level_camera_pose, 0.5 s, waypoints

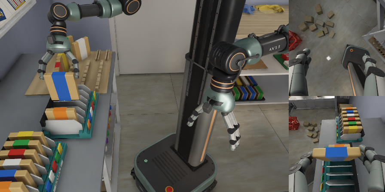R -325 488 702, 3 74 -67, -100 -1 -6, 108, tips 0 -64 146, 12 62 147, -12 61 146. L 201 520 443, -4 98 -22, -73 12 68, 126, tips 0 75 145, 12 -74 147, -12 -74 147. Base. Camera 741, 0 65 76, 100 0 0
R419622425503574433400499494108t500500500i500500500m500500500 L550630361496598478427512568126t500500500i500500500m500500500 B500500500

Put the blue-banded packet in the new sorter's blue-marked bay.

R416630419504574433400500494093t500511502i500491501m500491501
